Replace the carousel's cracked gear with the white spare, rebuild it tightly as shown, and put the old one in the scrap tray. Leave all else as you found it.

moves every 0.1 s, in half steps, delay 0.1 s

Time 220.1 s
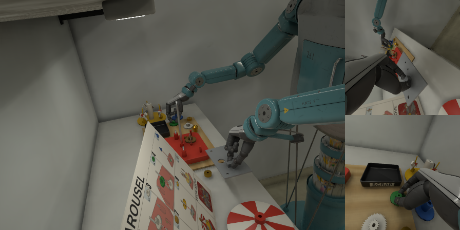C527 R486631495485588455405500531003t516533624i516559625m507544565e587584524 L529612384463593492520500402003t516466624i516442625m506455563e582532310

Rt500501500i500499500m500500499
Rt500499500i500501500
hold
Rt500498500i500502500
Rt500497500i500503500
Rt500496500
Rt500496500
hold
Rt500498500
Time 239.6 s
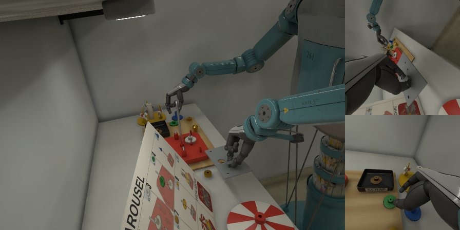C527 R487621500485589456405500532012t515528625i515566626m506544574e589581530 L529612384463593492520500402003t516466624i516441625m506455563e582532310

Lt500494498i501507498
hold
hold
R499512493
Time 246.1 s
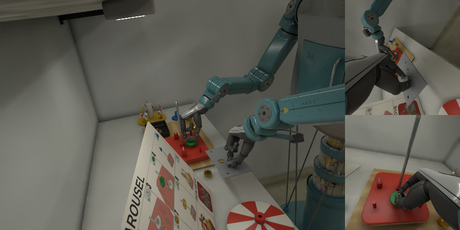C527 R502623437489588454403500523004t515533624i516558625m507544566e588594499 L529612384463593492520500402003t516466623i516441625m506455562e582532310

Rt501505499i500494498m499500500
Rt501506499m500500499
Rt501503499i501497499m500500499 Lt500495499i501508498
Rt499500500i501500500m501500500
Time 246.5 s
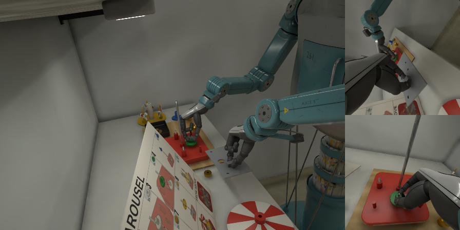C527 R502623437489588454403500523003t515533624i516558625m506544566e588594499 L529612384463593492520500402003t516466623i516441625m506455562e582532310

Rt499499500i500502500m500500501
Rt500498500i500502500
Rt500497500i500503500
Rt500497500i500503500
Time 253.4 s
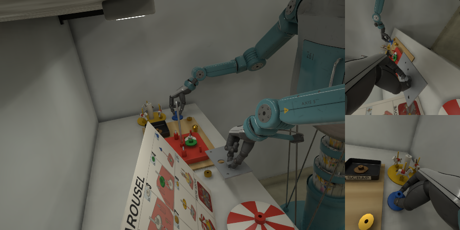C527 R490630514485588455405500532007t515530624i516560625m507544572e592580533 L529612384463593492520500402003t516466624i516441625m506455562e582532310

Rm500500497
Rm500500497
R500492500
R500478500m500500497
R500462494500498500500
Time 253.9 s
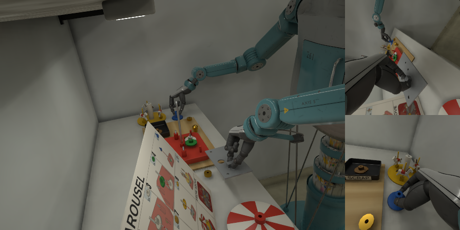C527 R490629514485588455405500532006t515531624i516560625m507544568e592580533 L529612384463593492520500402003t516466624i516441625m506455562e582532310

R500446480500496500500t501510497m500500497
R501432462500492500500
R501422448500488500500m500501498
R501420439500484500500
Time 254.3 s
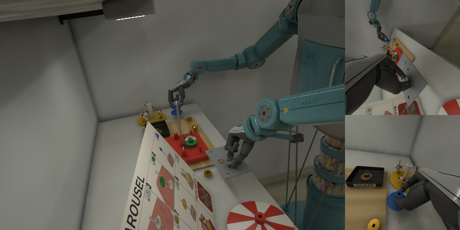C527 R490618510486588455404500529006t515531624i516561625m507544565e592578535 L529612384463593492520500402003t516466624i516441625m506455562e582532310

R502420435499484499500
R502418435499484499500
R502418435500484500500
R502418435500484500500
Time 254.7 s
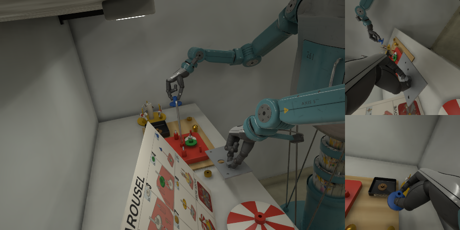C527 R491601497492588454402500518007t515531624i516561625m507545564e587575535 L529612384463593492520500402003t516466624i516441625m506455562e582532310

R501418436500484500500
R502420435499484499500
R503424431499484499500
R502432424500484500500
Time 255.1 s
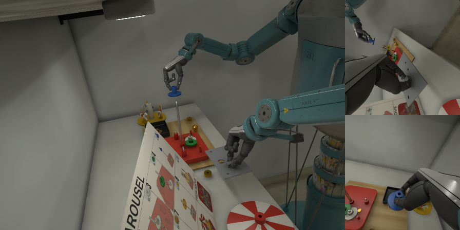C527 R491586485496588453400500508007t515531624i516561625m507545564e578570532 L529612384463593492520500402003t516466624i516441625m506455562e582532310

R502442415500484500500
R503456408500484500500
R503470402497484500500
R503482400497484500500 Lt500494498
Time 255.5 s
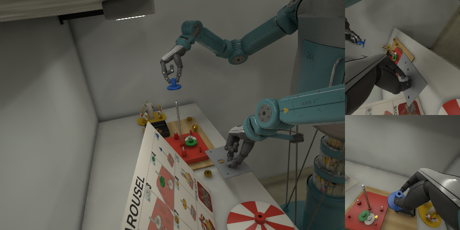C527 R492572465503588453400500495007t515531624i516561625m507545564e568566523 L529612384463593492520500402003t516466624i516441625m506455562e582532310

R503490397500484500500
R503498405500486500500
R503504419500488500500
R502510443499492501500
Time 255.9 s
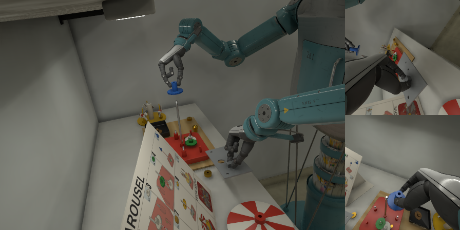C527 R493569444508588454401501484007t515531624i516561625m507545564e560565511 L529612384463593492520500402003t516466624i516441625m506455562e582532310

R501514473499496501500
R501514493
R500508500
hold
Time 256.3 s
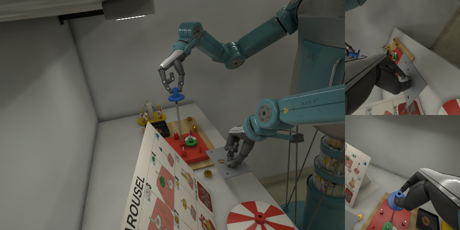C527 R493571436510588454402500480007t515531624i516561625m507545564e559566506 L529612384463593492520500402003t516466624i516441625m506455562e582532310

hold
hold
R500504503e499496507
R499508504
R499510501
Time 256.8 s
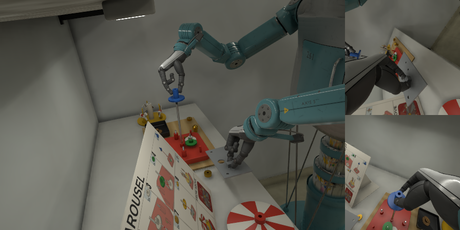C527 R493572436510588453402500480007t515531624i516561625m507545564e560566507 L529613384463593492520500402003t516466624i516441625m506455562e582533310

R500510500
R500510500
R500510500
R500510500
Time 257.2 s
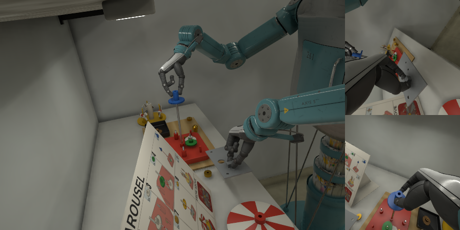C527 R493574437510588453402500480007t515531624i516561625m507545564e560567507 L529612384463593492520500402003t516466624i516441625m506455562e582533310

R500510500
R500510500
R500510500
R500510500
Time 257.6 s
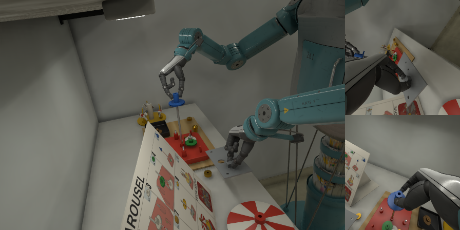C527 R493576437510588453402500480007t515531624i516561625m507545564e561568507 L529612384463593492520500402003t516466624i516441625m506455562e582533310

R500510500
R500506500
hold
hold
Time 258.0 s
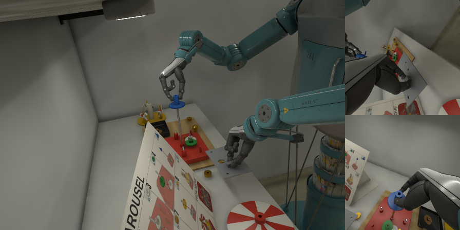C527 R493578437510588453402500480007t516531624i516561625m507545564e561569507 L529612384463593492520500402003t516466624i516441625m506455562e582533310

hold
R501516501
R501536501
R500556500
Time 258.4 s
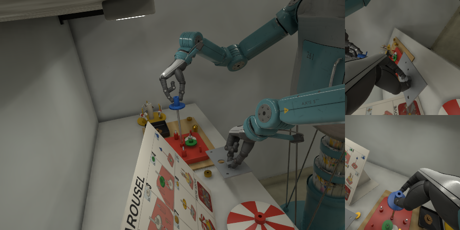C527 R493580437510588453402500480007t516531624i516561625m507545564e562569508 L529612384463593492520500402003t516466624i516441625m506455562e582532310

R500570500
R500576500
R500578500
R500578500
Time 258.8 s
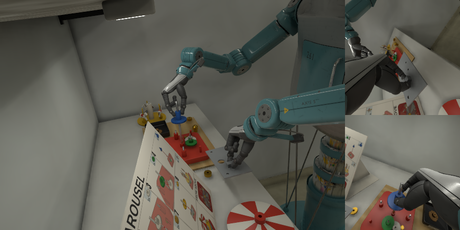C527 R493593437510588453402500480007t516531624i516561625m507545564e566575508 L529612384463593492520500402003t516466624i516441625m506455562e582533310

R500576500
R501570501
R501562501
R500546500
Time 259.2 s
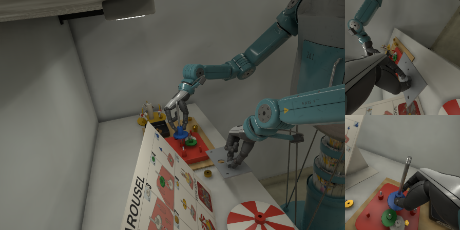C527 R493611437510588453402500480007t516531624i516561625m507545564e570580506 L529612384463593492520500402003t516466624i516441625m506455562e582533310

R500530500
R500518500
R500516500
hold
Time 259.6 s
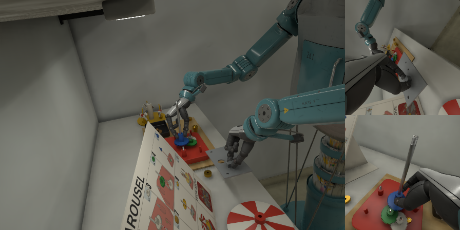C527 R493617437510588453402500480007t516531624i516561625m507545564e572581505 L529612384463593492520500402003t516466624i516441625m506455562e582533310

hold
hold
Rt500505499i500495499 L497484506
R501498501t500499500i500499500 L490464513
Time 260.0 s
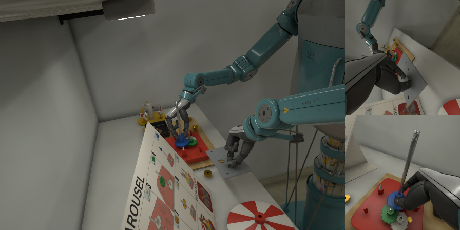C527 R493618437510588453402500480007t516531624i516561625m507545564e572582505 L529612384463593492521500402003t516466624i516441625m506455562e582533310

R499486507i500501500 L485440521503500500500
R497474514t500498500i500501500 L481422529e486446511
R496462524503500500500t500498500i500502500 L479408533
R498458534506498500500t500495500i500506500m500500502 L478404537
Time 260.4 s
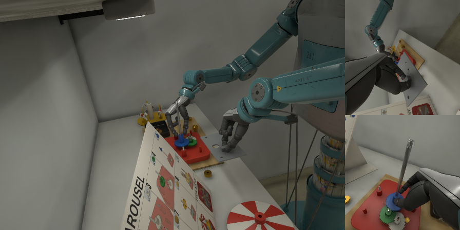C527 R493614439510588454402500480009t515530624i515562625m507545564e572581506 L526598389463593493521501402003t516466624i516441625m506455562e580525312

R503468554513494504500t500495500i500507500m500501504 L475406540503502500500
R511484575521492507500t500496500i500506500m500499507 L469410543
R515494585528490508500m499500506e507494532 L464420554503500500500e472456543
R517496586531488508500m499499505e513476561 L458432566e462462556
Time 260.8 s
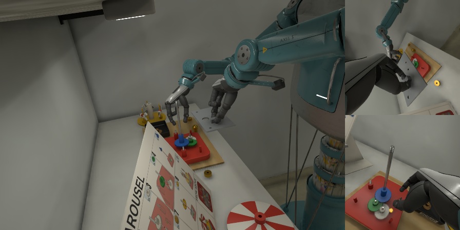C527 R494609452508593465403499476017t515525624i515569625m507544569e572578514 L520579398463593495520502402003t516466624i516441625m506455562e577514317

R518498587530488510500m500499504 L449454576503500503500e456480566
R517496589530488510500t500499501m500499503 L444474583e451494576
R518498582530490507500 L443488587503500500500e453502585
R514498575527490507500 L444496583503500500500
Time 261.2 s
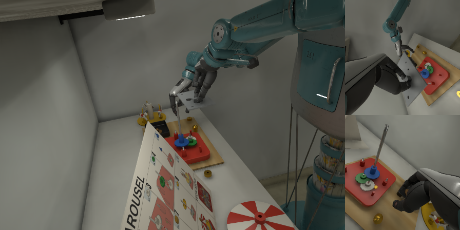C527 R497608471503599487405499468018t515524624i516570626m506543574e576572527 L509570414463593496520504402003t516466624i516441625m506455562e568509331

R509500556520492505500 L453502571
R506498537513496504500 L465506553503500503500
R504498518 L481516529
L492522509
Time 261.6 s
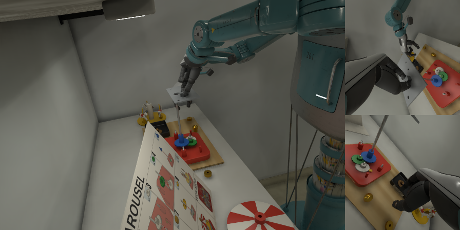C527 R499608483500600500407500463019t515523625i516570626m506543574e579569534 L500571428463593497520505402003t516466624i516441625m506455562e560512346

L499518499
hold
hold
hold
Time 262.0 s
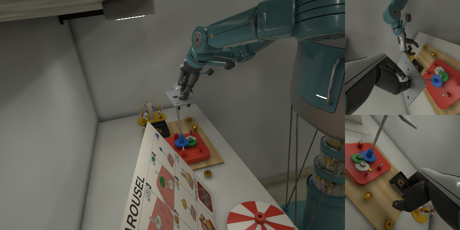C527 R499608483500600500407500463019t515523625i516570626m506543574e580569535 L500574428463593498520506402003t516466624i516441625m506455562e559514347

L500514500
L500530503500500503500
L500550503e496516507
L501562501e494524509
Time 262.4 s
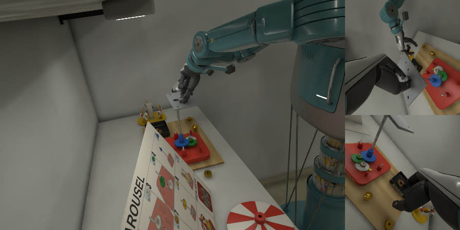C527 R499608483500600500407500463019t515523625i516570626m506543574e580569535 L500578429462592498520506402003t516466624i516441625m506455562e559515348

L500570500e494532509
L499572499
L499570499
L500570500
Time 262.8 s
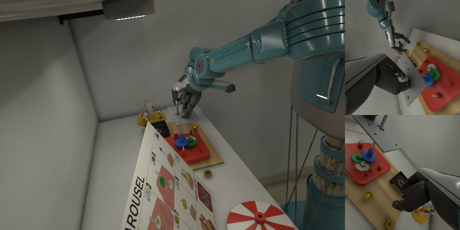C527 R499608483500600500407500463019t515523625i516570626m506543574e580569535 L500593429462592498520506402003t516466624i516441625m506455562e558522350

L500564500
L500556500
L500540500e499520510
L500528500
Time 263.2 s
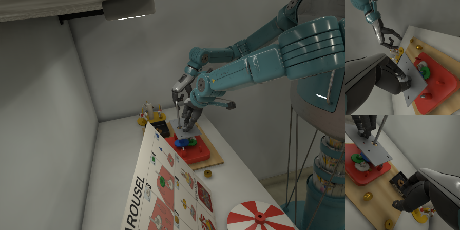C527 R499608483500600500407500463019t515523625i516570626m506543574e580569535 L500606429462592498520506402003t516466624i516441625m506455562e557531352

R500500500 L500520500
L501520499
L500512500
hold
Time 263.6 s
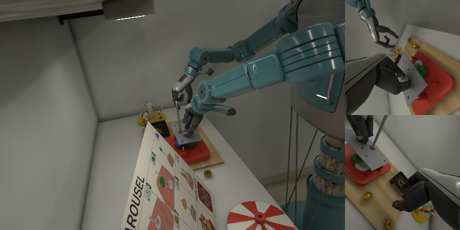C527 R499608483500600500407500463019t515523625i516570626m506543574e580569535 L500610429462592498520506402003t516466624i516441625m506455562e557533353

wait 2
L500502500
L501506499
L501510499
L500510500
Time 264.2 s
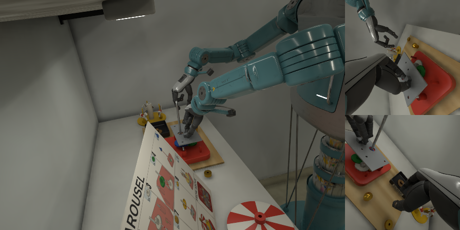C527 R499608483500600500407500463019t515523625i516570626m506543574e580569535 L500611429461592498520506402003t516466624i516441625m506455562e557534353

L500510500i501508497
L500510500
L500510500
L500510500
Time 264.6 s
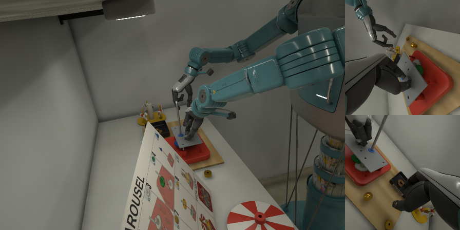C527 R499608483500600500407500463019t515523625i516570626m506543574e580569535 L500613429461592498520506402003t516466624i516442625m506455562e557536354

L500510500e503518497
L500510500e504522496
L500510500
L500510500
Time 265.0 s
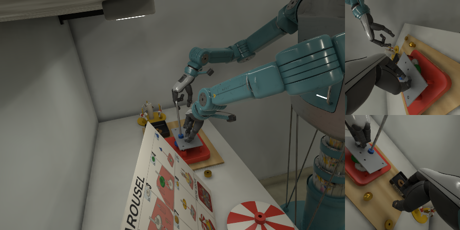C527 R499608483500600500407500463019t515523625i516570626m506543574e580569535 L500616429462592498520506402003t516467624i516442625m506455562e558539354

L501510501
L500510500
L500508500
hold
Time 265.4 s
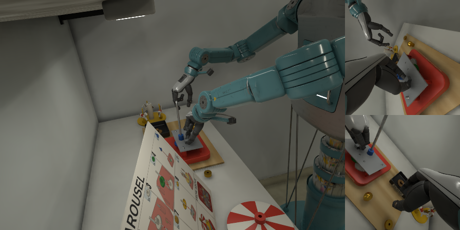C527 R499608483500600500407500463019t515523625i516570626m506543574e580569535 L500618429461592498520506402003t516467624i516442625m506455562e558541354

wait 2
Lt501497499i501503499
Lt501500500i500501500
Lt500501500i500499500
Lt500502500i500498500
Lt500502500i500498500
Lt500503500i499497500
Lt500505500i499494500m500501504
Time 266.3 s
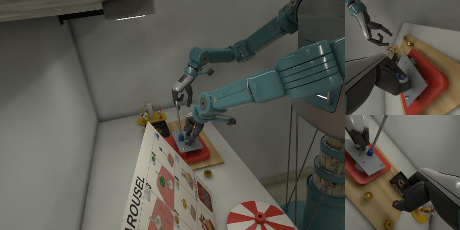C527 R499608483500600500407500463019t515523625i516570626m506543574e580569534 L500618429461592498520506402007t515469624i516440625m506455562e558541354

L500500500500498500500
Li500496500m500501508
Lt500502500i500498500m500500505
L503492500m500500504
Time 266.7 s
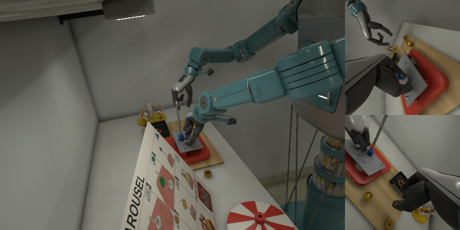C527 R499608483500600500407500463019t515523625i516570626m506543574e580569535 L500618429461592497521506402013t515473624i515434625m507456567e558541354

L508476500m500500502
L514460500t500500501m500500502
L518450501m500500502
L516448501t500499500m500500502
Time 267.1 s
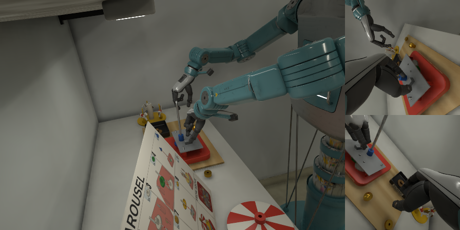C527 R499608483500600500407500463019t515523625i516570626m506543574e580569535 L502614429461592497521506402015t515474624i515433625m507456571e558539351

L508454500m500500502
L503468500
hold
hold
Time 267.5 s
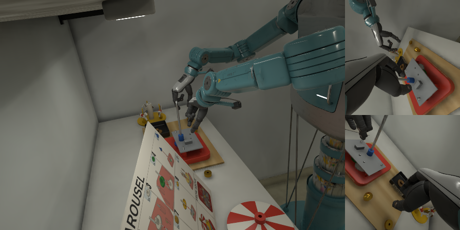C527 R499608483500600500407500463019t515523625i516570626m506543574e580569535 L504604429461592497521506402014t515473624i515433625m507456574e558534348

hold
Rt500499500i500502500m500500501
Rt500492501i501511502m499501512
Rt500479501i503522502m498513534
Rt500470499i503528499m499544547
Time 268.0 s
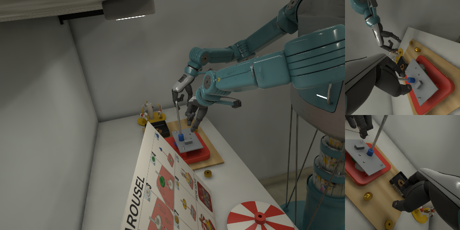C527 R499608483500600500407500463022t515522625i516574626m506543577e580569535 L504604429461592497521506402014t515473624i515433625m507456574e558534348

Rt500473497i506523497m499558537
Rt500483497i506514497m502544516
Rm502526502
hold
